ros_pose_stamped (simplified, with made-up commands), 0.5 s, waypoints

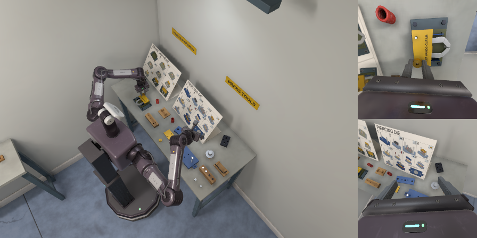R 437 -311 1208, 65 20 -73, 29 -96 0, 110. L 537 337 914, 0 0 -100, -96 29 0, 24. Base. Camera -188 -745 2591, 38 35 -85, 69 -72 1
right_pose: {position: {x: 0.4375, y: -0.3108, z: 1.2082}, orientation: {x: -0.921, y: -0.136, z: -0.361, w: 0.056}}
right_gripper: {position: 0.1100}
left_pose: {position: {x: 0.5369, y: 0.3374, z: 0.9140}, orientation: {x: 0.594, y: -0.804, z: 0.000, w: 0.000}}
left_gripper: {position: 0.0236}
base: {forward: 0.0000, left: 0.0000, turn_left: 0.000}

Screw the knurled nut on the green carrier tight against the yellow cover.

right_pose: {position: {x: 0.4375, y: -0.3108, z: 1.2082}, orientation: {x: -0.921, y: -0.136, z: -0.362, w: 0.055}}
left_pose: {position: {x: 0.5375, y: 0.3369, z: 0.9138}, orientation: {x: 0.675, y: -0.737, z: -0.001, w: 0.001}}
left_gripper: {position: 0.0386}
